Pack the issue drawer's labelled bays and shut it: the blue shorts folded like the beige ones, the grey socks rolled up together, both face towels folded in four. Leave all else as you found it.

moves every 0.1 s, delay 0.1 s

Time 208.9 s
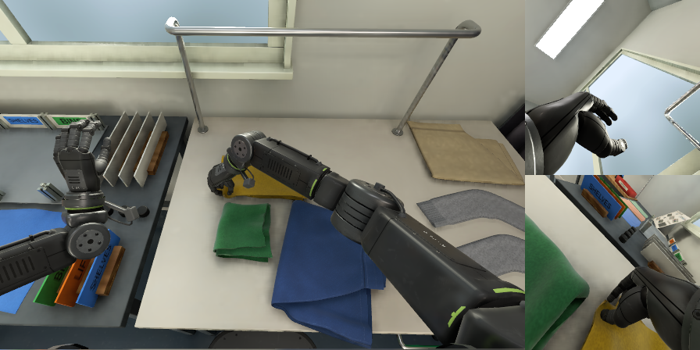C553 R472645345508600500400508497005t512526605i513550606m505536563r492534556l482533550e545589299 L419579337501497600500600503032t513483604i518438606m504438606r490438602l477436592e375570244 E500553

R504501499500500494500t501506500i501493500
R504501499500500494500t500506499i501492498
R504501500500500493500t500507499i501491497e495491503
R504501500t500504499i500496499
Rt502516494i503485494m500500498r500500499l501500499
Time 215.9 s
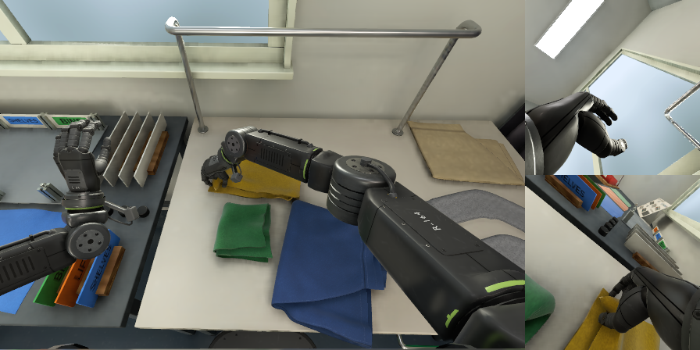C553 R466644352503600499401504514020t512517604i513562605m505536561r491534553l482534547e540578303 L419579337501497600500600503032t513483604i518438606m504438606r490438602l477436592e375570244 E500553

Ri500499501m500501501r500500502l500500501
Rl501500501
R500498499m500500501l500500501
hold
R499497498l500500501
R499496498
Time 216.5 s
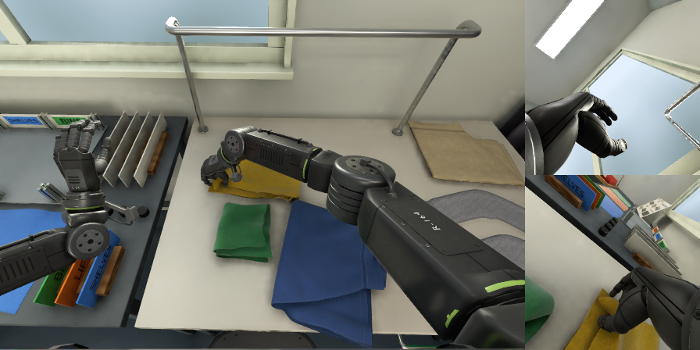C553 R466644352503600499401504514021t512516604i512563606m505536562r491534555l481534549e540578303 L419579337501497600500600503032t513483604i518438606m504438606r490438602l477436592e375570244 E500553

R497495499
R497493499
R496490499
R497486498
R499483497501500502500
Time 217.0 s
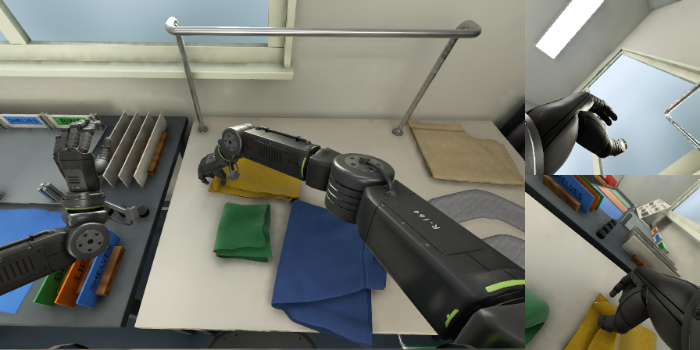C553 R464641352503600499401504514021t512516604i512563606m505536562r491534555l481534549e539577304 L419579337501497600500600503032t513483604i518438606m504438606r490438602l477436592e375570244 E500553

R501480496501500504500
R503477495501500506500
R505473494501500508500
R507470493501500510500
R507473494501500509500e526495503
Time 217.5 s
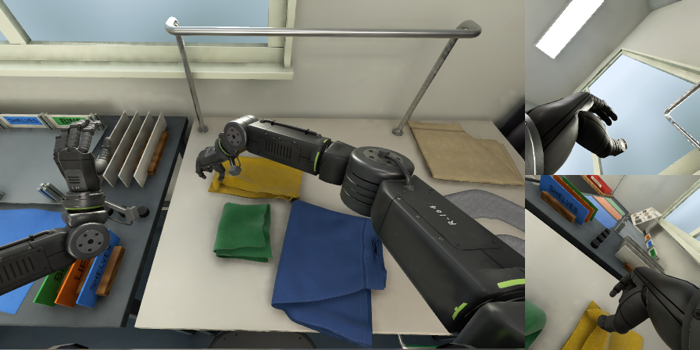C553 R464632351496600501401496514021t512516604i512563606m505536562r491534555l481534549e546575305 L420579337501497600500600503032t513483604i518438606m504438606r490438602l477436592e375570244 E500553

R505482496
hold
hold
hold
R501499498
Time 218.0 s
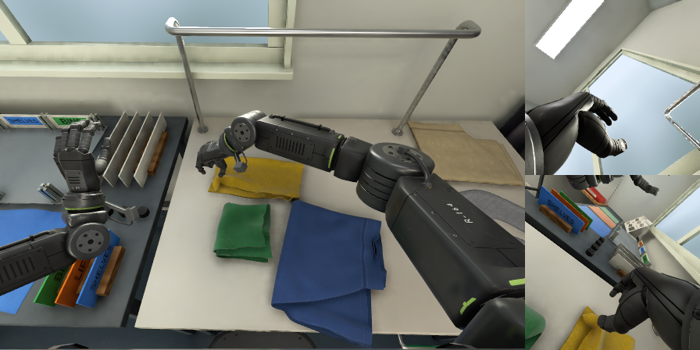C553 R465627350490599502402490514021t512516604i512563606m505536562r491534555l481534549e553574306 L419579337501497600500600503032t513483604i518438606m504438606r490438602l477436592e375570244 E500553

hold
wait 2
R503500500 B500500501
R505500500500501500500 B500500504
R509499501 B500500507
R512499502500502500500 B500501510
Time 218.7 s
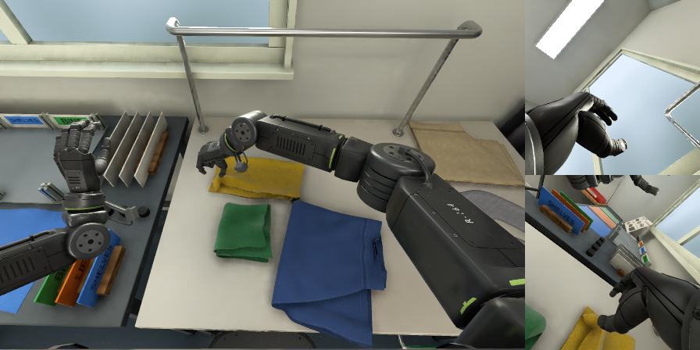C553 R466627350490599501402490514021t512516604i512563606m505536562r491534555l481534549e553574306 L419579337501497600500600503032t513483604i518438606m504438606r490438602l477436592e375570244 E500553

R515499503500503501500 B500501512
R518499503500504501500 B500501514
R521499503500505500500 B500501516
R524499503500505500500 B500501519
R526499504500505500500 B499501520
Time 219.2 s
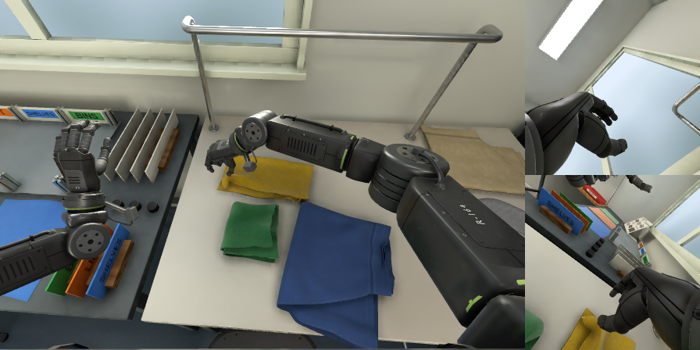C553 R472627351490599502402489519021t512516604i512563606m505536562r491534555l481534549e559574306 L419579337501497600500600503032t513483604i518438606m504438606r490438602l477436592e375570244 E500553

R528499503500505500500 B499501521
R530499503500506500500e524497497 B500501522
R531500503500506500500e525497496 B500501523
R531500503500506500500e524496496 B500501523
R531499502500506500500 B500501523
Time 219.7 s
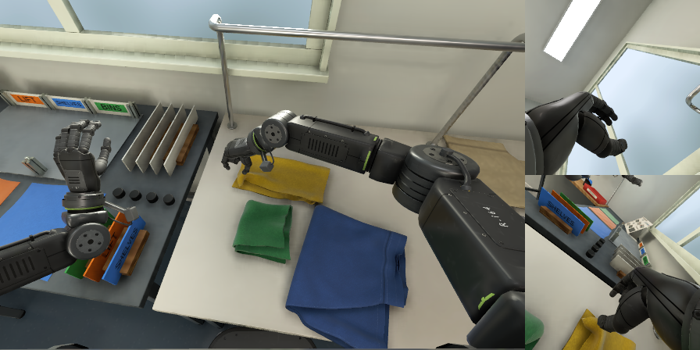C553 R483627353490599503404490527021t512516604i512563606m505536562r491534555l481534549e569574305 L419579337501497600500600503032t513483604i518438606m504438606r490438602l477436592e375570244 E500553

R530499501500506500500 B500501522
R530500501500506500500 B500501521
R528500500500505500500 B500501520
R526499500499505500500 B499501519
R524499500499504500500 B499501517
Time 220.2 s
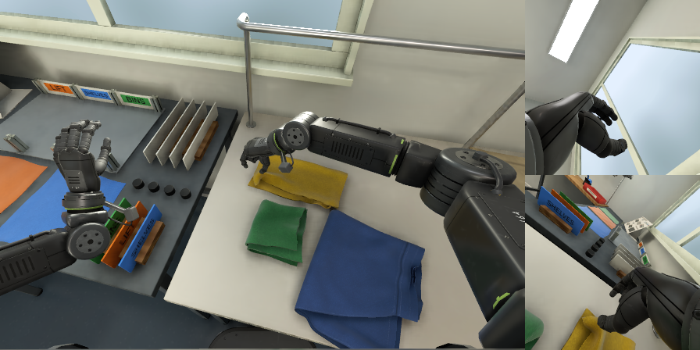C553 R495627354490599504407489535021t512516604i512563606m505536562r491534555l481534549e579573302 L419579337501497600500600503032t513483604i518438606m504438606r490438602l477436592e375570244 E500553

R521499499500504500500 B500500515
R519499499500503500500 B500500513
R516500499500503500500 B500501510
R512499499 B500501507
R507499499 B500500505
